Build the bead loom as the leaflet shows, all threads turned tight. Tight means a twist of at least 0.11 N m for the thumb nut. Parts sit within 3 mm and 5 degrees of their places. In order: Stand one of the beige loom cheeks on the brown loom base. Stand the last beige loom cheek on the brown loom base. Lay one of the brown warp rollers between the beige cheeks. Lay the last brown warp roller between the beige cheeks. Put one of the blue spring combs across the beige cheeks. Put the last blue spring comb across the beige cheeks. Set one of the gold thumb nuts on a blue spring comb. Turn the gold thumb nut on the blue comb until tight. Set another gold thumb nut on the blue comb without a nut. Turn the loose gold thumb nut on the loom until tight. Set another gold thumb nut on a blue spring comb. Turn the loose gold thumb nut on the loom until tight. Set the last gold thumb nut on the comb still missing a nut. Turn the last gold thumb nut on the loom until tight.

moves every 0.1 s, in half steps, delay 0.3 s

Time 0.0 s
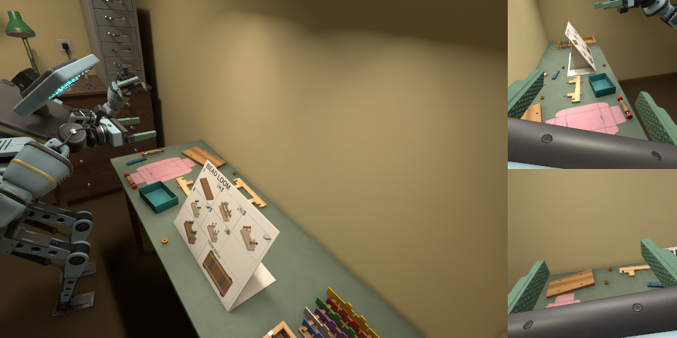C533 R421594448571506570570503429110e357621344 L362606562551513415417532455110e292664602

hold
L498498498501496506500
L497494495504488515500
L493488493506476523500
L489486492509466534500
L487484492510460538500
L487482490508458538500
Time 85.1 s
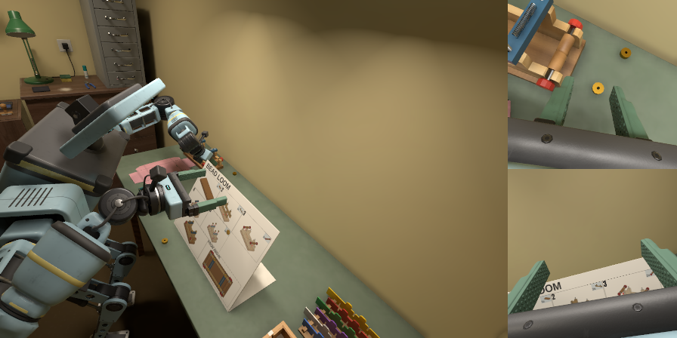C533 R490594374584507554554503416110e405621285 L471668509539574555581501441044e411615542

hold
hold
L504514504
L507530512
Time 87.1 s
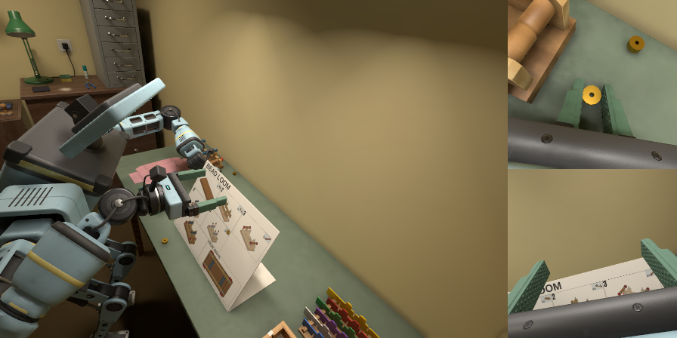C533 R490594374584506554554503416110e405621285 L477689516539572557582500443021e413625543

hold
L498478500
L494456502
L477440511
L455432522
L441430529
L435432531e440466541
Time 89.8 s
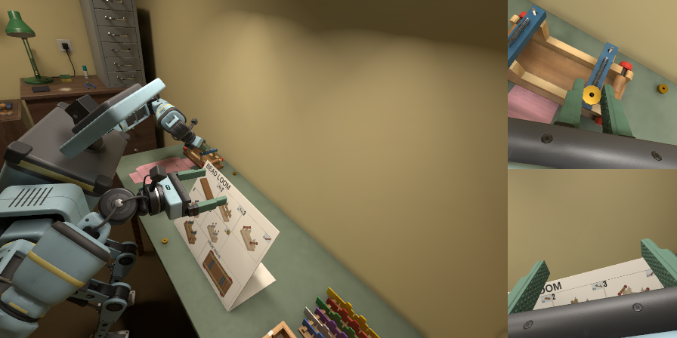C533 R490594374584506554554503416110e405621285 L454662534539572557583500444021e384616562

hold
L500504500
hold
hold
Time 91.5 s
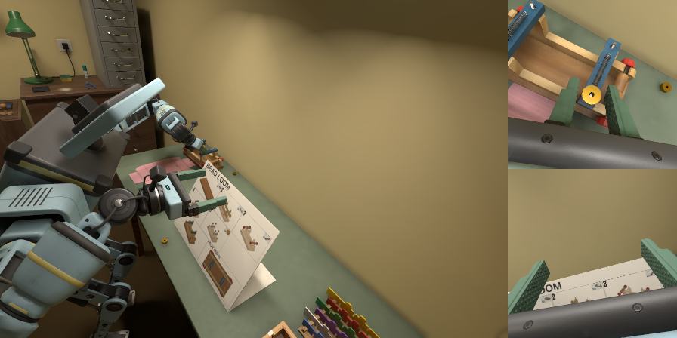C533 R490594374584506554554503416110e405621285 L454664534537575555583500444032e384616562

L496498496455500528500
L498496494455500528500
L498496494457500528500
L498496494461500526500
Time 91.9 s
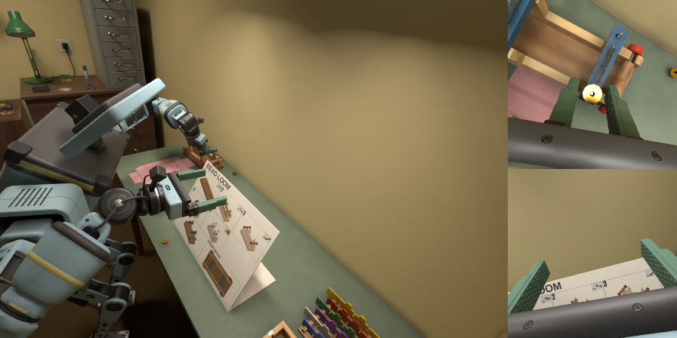C533 R490593374584506554554503416110e405621285 L453664534521593531583500444032e381617563

L498496496471500519500
L498496498483482511500e502494498
L498498500492436504500
L500500500498398502500
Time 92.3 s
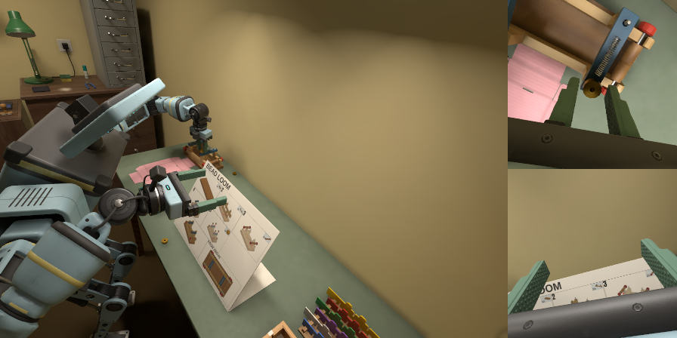C533 R490594374584506554554503416110e405621285 L453663533503600505583500444032e382618563

L500502500500386500500
L500500500500384500500e496492500
L500500500500384500500
L500500500502402500500
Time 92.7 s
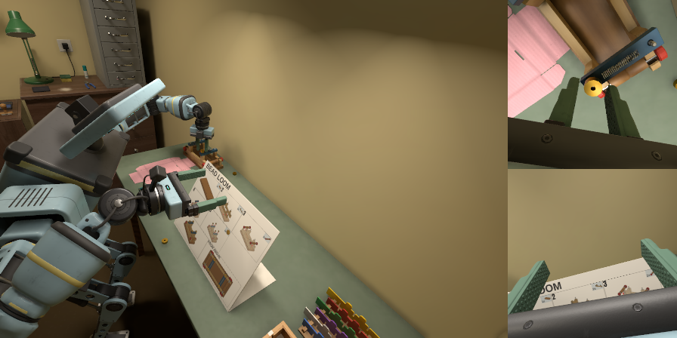C533 R490594374584506554554503416110e405621285 L453663532500600500600500506032e383617562

L500500500502448500500
L500500500500484500500
L500500500
hold
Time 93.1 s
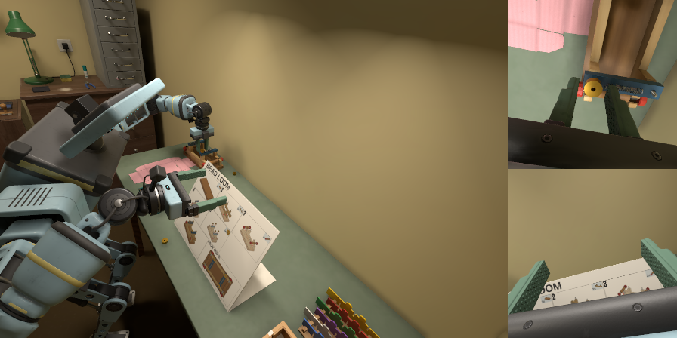C533 R490594374584506554554503416110e405621285 L453662532500600500574500567032e383616562

L500500500500502500496
L502504500
L502506500498500500500
hold
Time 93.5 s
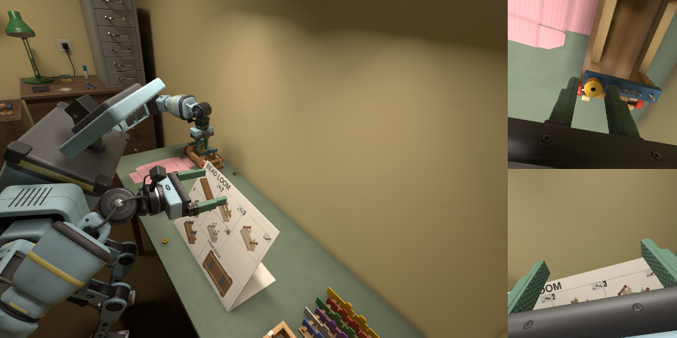C533 R490594374584506554554503416110e405621285 L453662532500600500574500568028e383616562

L500500500500500500485
hold
hold
hold
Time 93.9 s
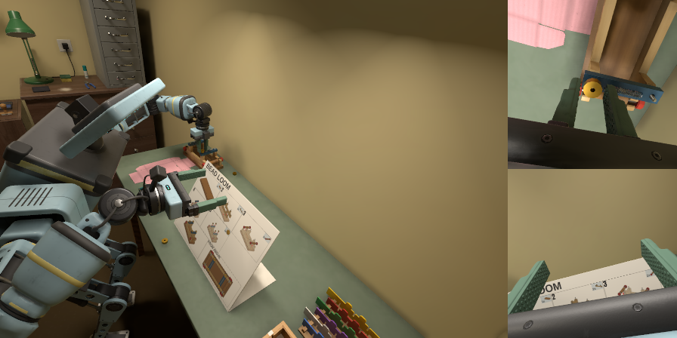C533 R490594374584506554554503416110e405621285 L453663532500600499574501568021e383616562

L500500500500518500500
L500500500500562500490e500500500
L500500500500598500500
L500500500500612498500
L500500500498614498500e502504500
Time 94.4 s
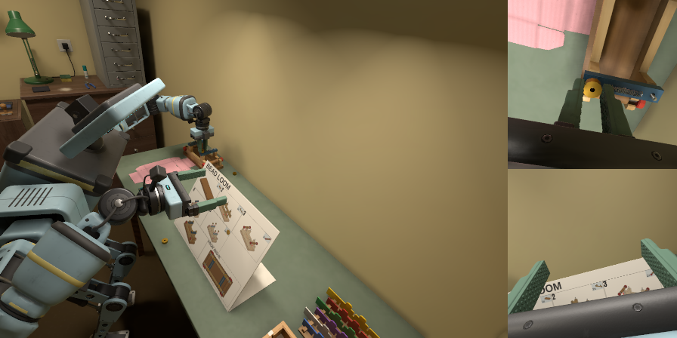C533 R490594374584506554554503416110e405621285 L453663532500600499581501558021e383616562

L500500500498614498500
L502500500500614498500
L502500500500614498500e500500500
L500500500500614498500
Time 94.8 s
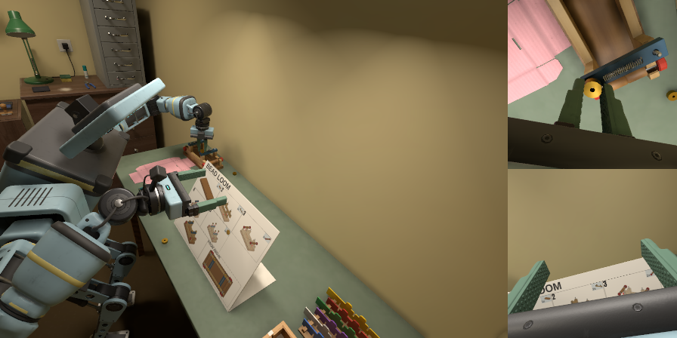C533 R490594374584506554554503416110e405621285 L453663532499600499598501478021e383618562

L500500500498612498500
L502500500498614498500
L502500500498614498500
L502500498498614498500e500502500
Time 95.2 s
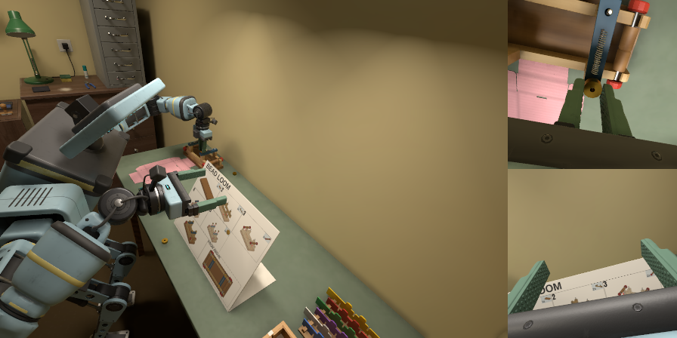C533 R490593374584506554554503416110e405621285 L453663532499600499546500411021e383619562

L500500498498614498500
L500500498498612498500
L502500498498612498500e500500500
L502500498498614498500
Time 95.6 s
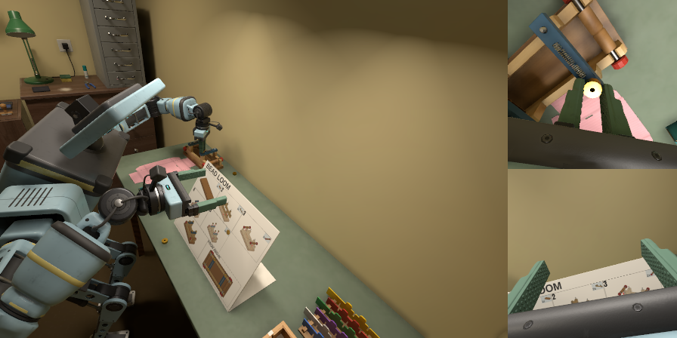C533 R490594374584506554554503416110e405621285 L453663533499600499473499404021e384619562

L500500498498616498500
L500500498500614498500
L500500498500614500500e502504500
L500500498498614500500
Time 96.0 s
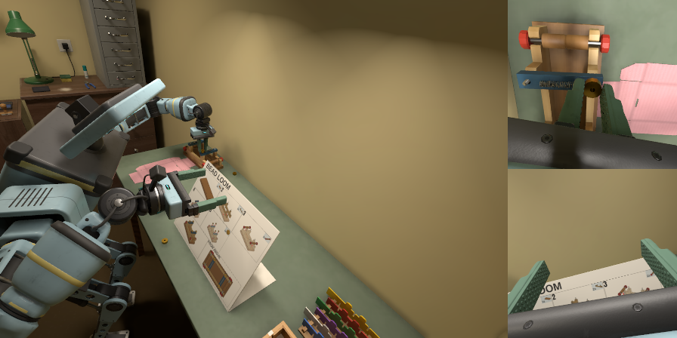C533 R490593374584506554554503416110e405621285 L453663533500600499405499468021e384621563

L500500498498614500500
L500500500498614498500e498500500
L502500500498614498500
L502500500500612498500
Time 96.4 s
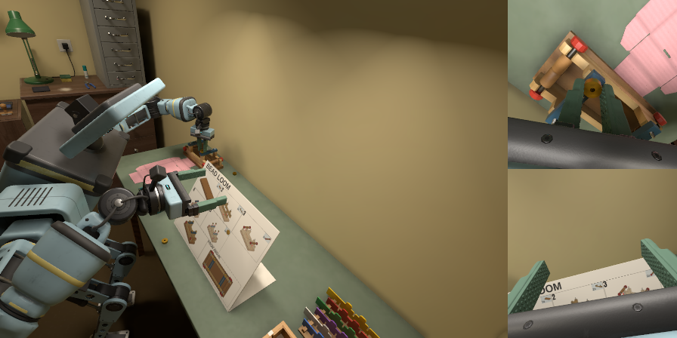C533 R490593374584506554554503416110e405621285 L453663532499600499414500551021e384622563

L500502500500614498500
L500500500498596498510e500502500
L500500500500552500508
hold
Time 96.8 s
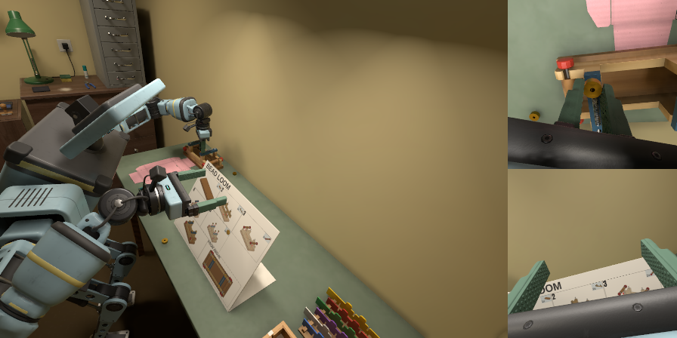C533 R490594374584506554554503416110e405621285 L453663532499600499483501599021e384623563

hold
L500500500500482500500
L500500500500438500500
L500498500500400500500e498496500
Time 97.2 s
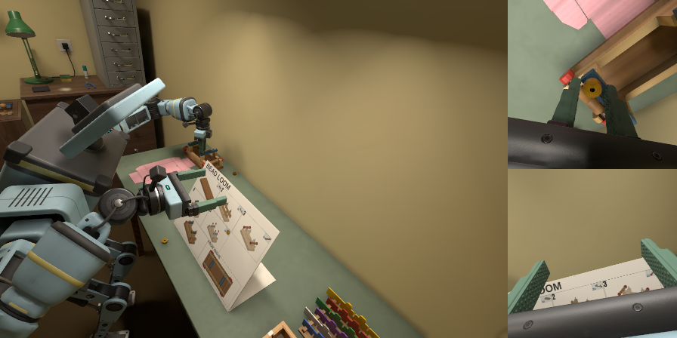C533 R490594374584506554554503416110e405621285 L453663532499600499517501599029e384623563

L500498500500388500500
L500498500500386502500
L500500500500386502500e500490498
L500500500500386500500
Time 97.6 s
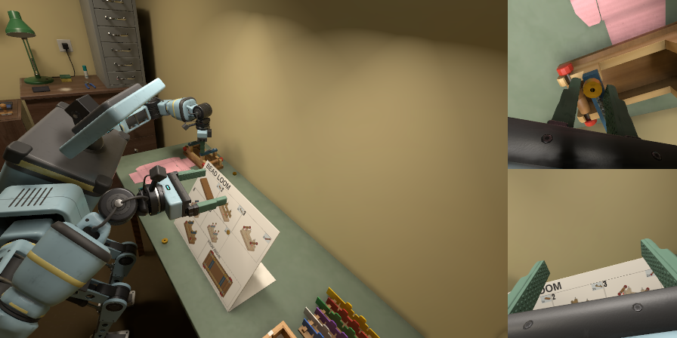C533 R490593374584506554554503416110e405621285 L453663532500600499475501597029e384622563

L500500500500386500500
L500500500500386502500
L500500500500386502500e502492498
L500500500500386502500
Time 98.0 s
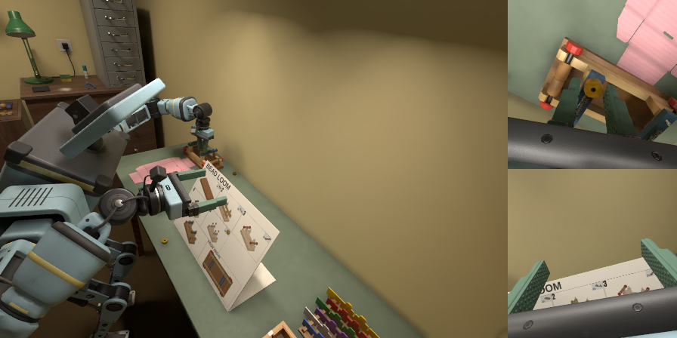C533 R490594374584506554554503416110e405621285 L453663532500600499410500544029e384621563

L500500500500386500500
L500500500502388500500
L500500500502388502500e496492500
L500500500500386502500
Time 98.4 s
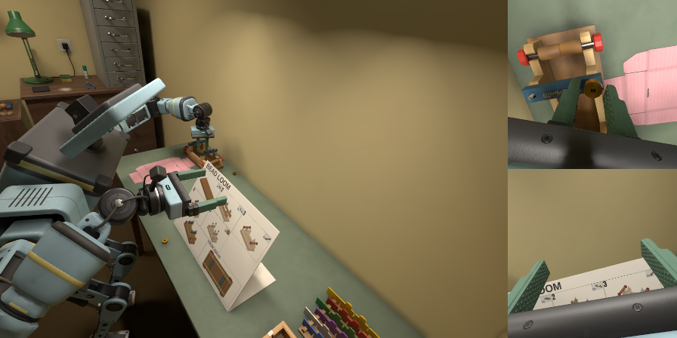C533 R490593374584506554554503416110e405621285 L453663532499600499408499460029e384620562

L500498500500386500500
L500500500500386500500e498496500
L500500500500386502500
L500500500500388502500
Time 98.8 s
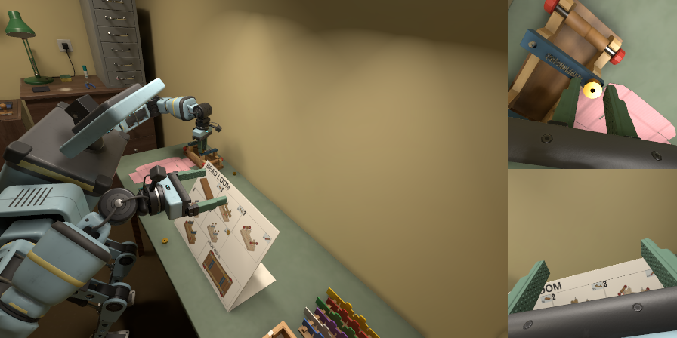C533 R490594374584506554554503416110e405621285 L453663532499600499481499402029e383619562

L500500500500388502500e500488498
L500500500502386502500
L500500500502386500500
L500502500500386500500
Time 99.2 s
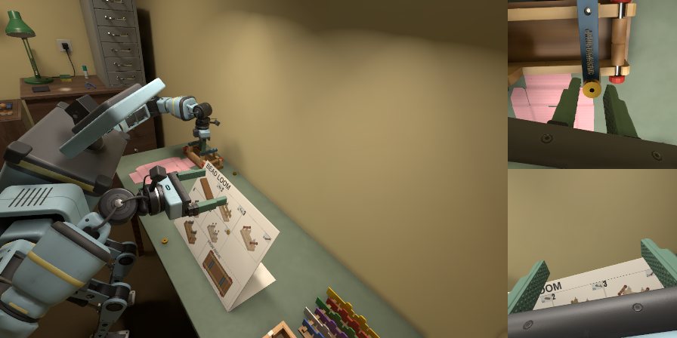C533 R490594374584506554554503416110e405621285 L453663532499600499562499422029e383618562

L500500500500386502500
L500500500500386502500e500492498
L500502500500386500500
L500500500500404500485
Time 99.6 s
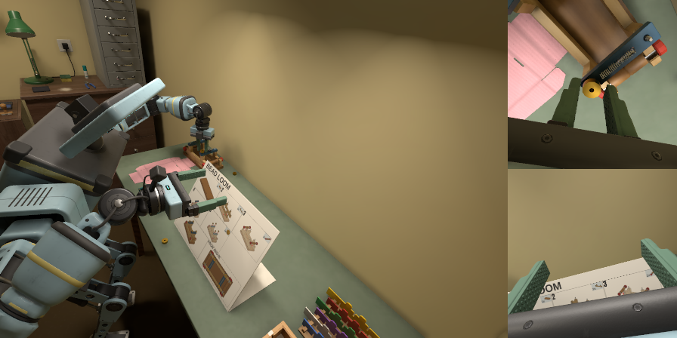C533 R490594374584506554554503416110e405621285 L453663532500600499600500497029e383617562

L500500500500448502500
hold
L500500500500500500500
hold
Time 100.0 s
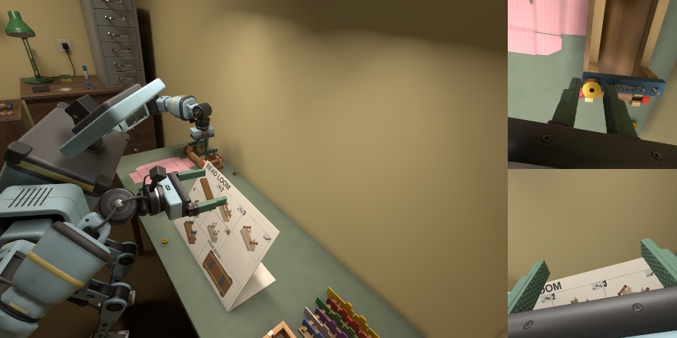C533 R490593374584506554554503416110e405621285 L453663532500600499575501566022e383616562

L500500500500500500490
hold
hold
L500500500500548500500e498496500
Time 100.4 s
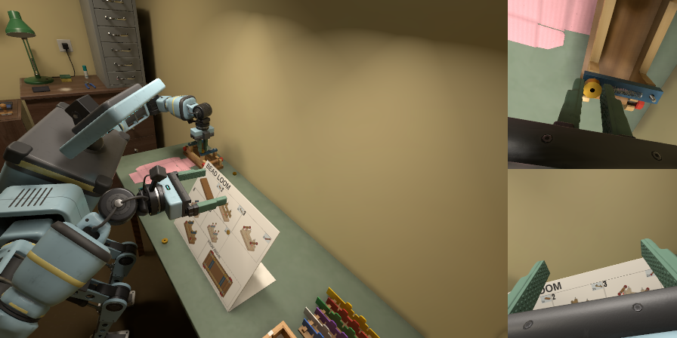C533 R490594374584506554554503416110e405621285 L453663532499600499574501568021e383616562

L500500500500596500500
L500500500500612498500
L500500500500614498500
L500500500500614500500e502504500
L500500500498614500500
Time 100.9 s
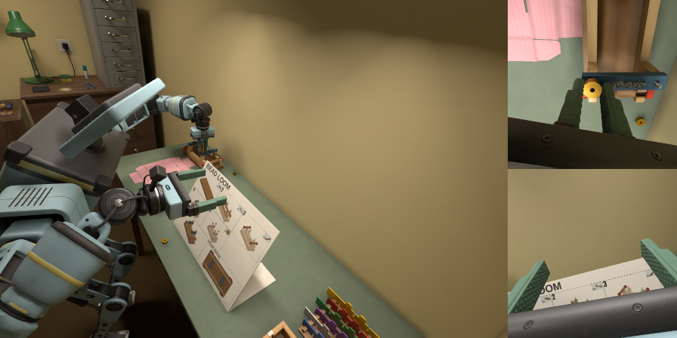C533 R490593374584506554554503416110e405621285 L453663532499600499596501527021e383617562

L500500500498612498500
L500502500500612498500e502504500
L500502500500614498500
L500502500498614498500
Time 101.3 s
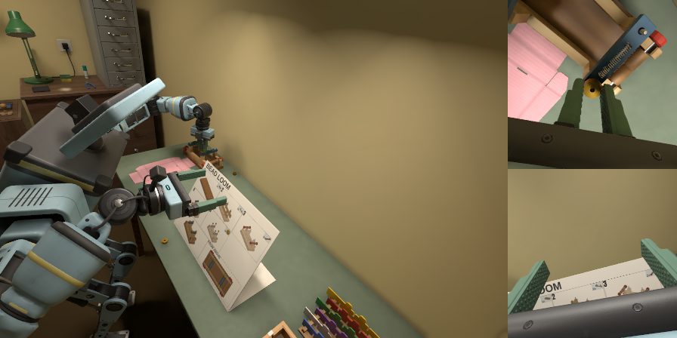C533 R490594374584506554554503416110e405621285 L453663533499600499583500444021e383619562

L500502500498614498500e500500500
L500502500500614498500
L500502498500614498500
L500502500498614500500
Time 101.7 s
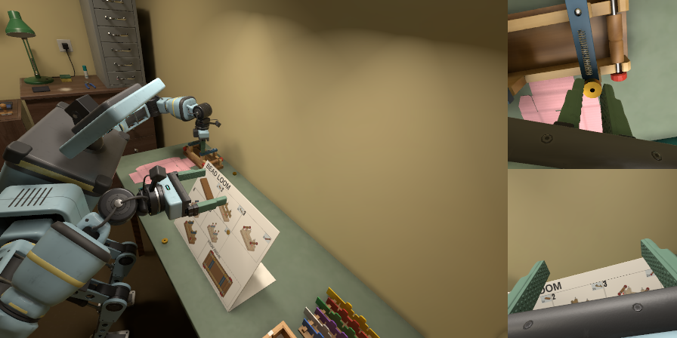C533 R490594374584506554554503416110e405621285 L453663533499600499512499401021e383619562

L500502500498614500500e500502500
L500502498498614498500
L500502498498614498500
L500502500500612500500
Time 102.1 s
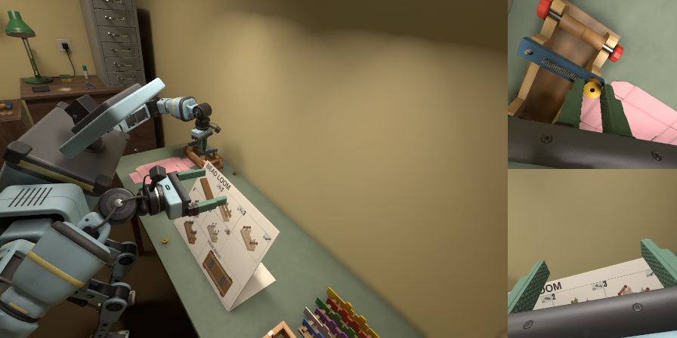C533 R490593374584506554554503416110e405621285 L453663533499600499440499420021e384620563

L500502500500612500500e500500500
L500502500500614500500
L500502500498614498500
L500502500498614498500
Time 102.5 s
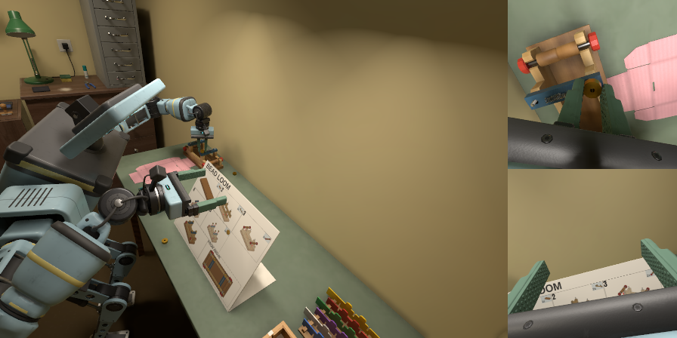C533 R490593374584506554554503416110e405621285 L453663532500600499400500504021e384621563

L500502500500614498500e500504500
L500502500500614500500
L500502500500614500500
L500502500498606498510e500502500
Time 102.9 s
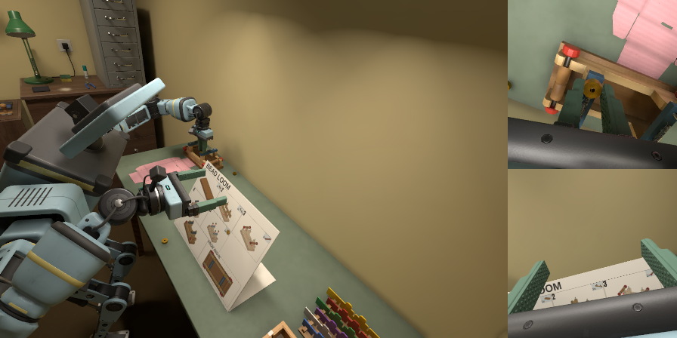C533 R490594374584506554554503416110e405621285 L453664532500600499438501578021e384622563

L500502500498566498507
L500502500500522500500
hold
L500498500500492500500
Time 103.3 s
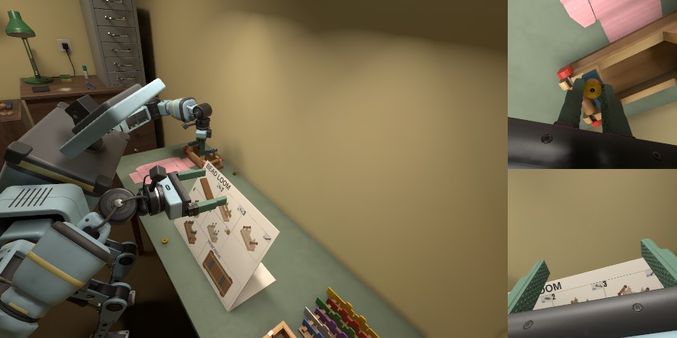C533 R490593374584506554554503416110e405621285 L453664532499600499513501599030e384623563

L500498500500452500500
L500498500500410500500
L500498500500390502500e500490498
L500498500500386502500
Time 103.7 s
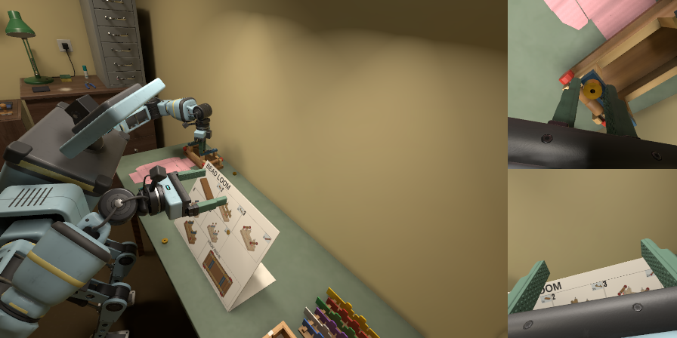C533 R490594374584506554554503416110e405621285 L453664532499600499510501600028e384623563

L502498500502386500500
L500500500500386502500
L500500500500386502500e498496500
L500500500500386500500
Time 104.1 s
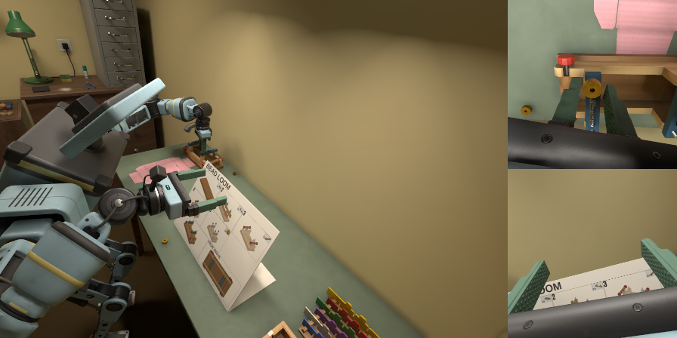C533 R490593374584506554554503416110e405621285 L453663532499600499433500575028e384622563

L500500500502388500500
L500500500500386502500e496492500
L500500500500386502500
L500500500500386502500
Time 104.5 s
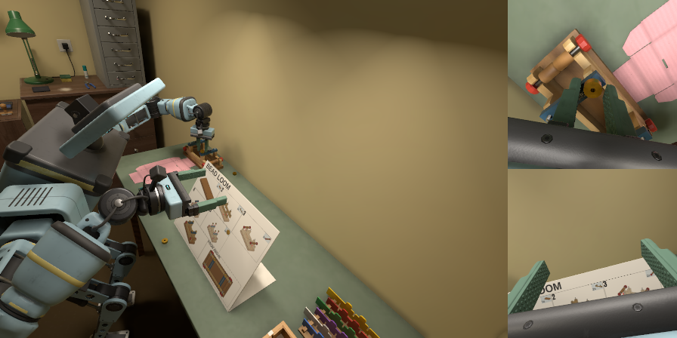C533 R490594374584506554554503416110e405621285 L453663532500600499400500498028e384621563

L500502500500388502500
L500500500502386500500e496492500
L500500500502386500500
L500498500500386500500
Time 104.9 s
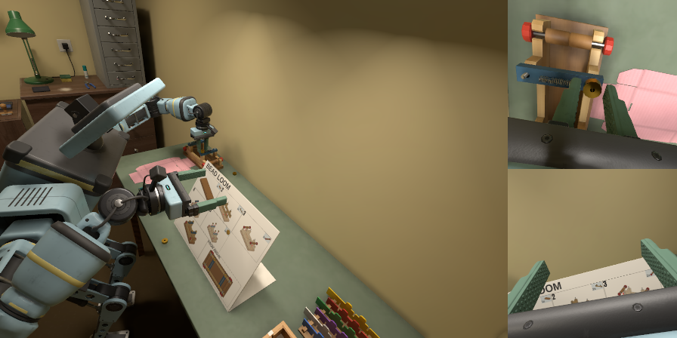C533 R490594374584506554554503416110e405621284 L453663532499600499437498423028e384620562

L500500500500386502500e502494498
L500500500500388502500
L500500500500386500500
L500500500500386500500e496492500
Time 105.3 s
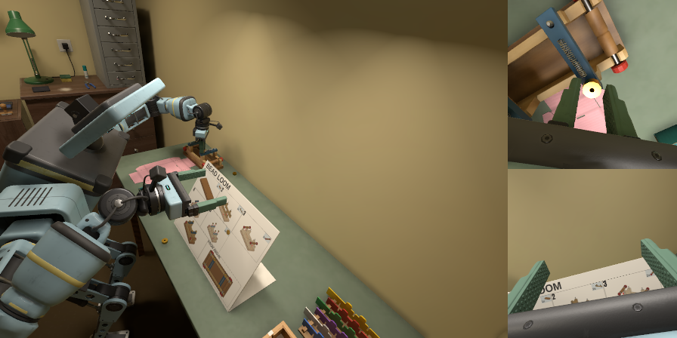C533 R490594374584506554554503416110e405621285 L453663532500600499518499402028e383619562

L500500500500388502500
L500498500500386502500
L500502500500386502500
L500502500500386502500e500490498
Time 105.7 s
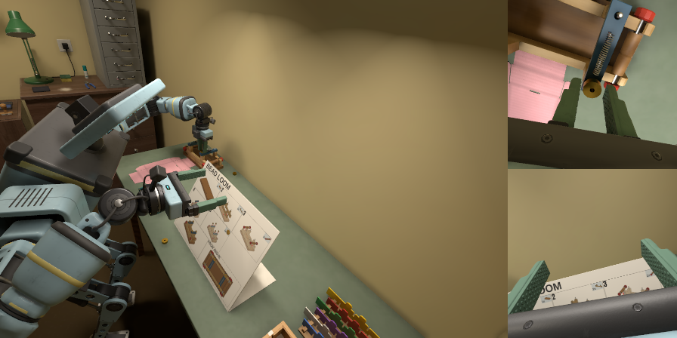C533 R490593374584506554554503416110e405621285 L453663532500600499586499450028e383617562

L500502500500386502500
L500500500502394502485
L500500500502434500500
L500500500500478500500
